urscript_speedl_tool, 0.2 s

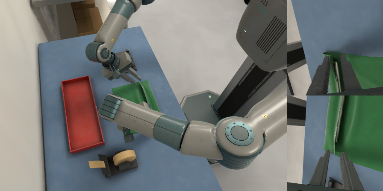R -2 714 554, 54 82 17, -79 57 -25, 24. L 72 715 323, 54 82 17, -79 57 -25, 24. Base. Camera 756, 4 84 55, 100 -5 0

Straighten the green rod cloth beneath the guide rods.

speedl(in_tool([-0.002, -0.024, -0.091, -0.56, 0.01, 0.00]), a=5) # right
rq_move(196) # right
speedl(in_tool([0.003, -0.024, -0.091, -0.54, 0.00, -0.01]), a=5) # left
rq_move(196) # left
set_base([0.000, 0.000, 0.00])
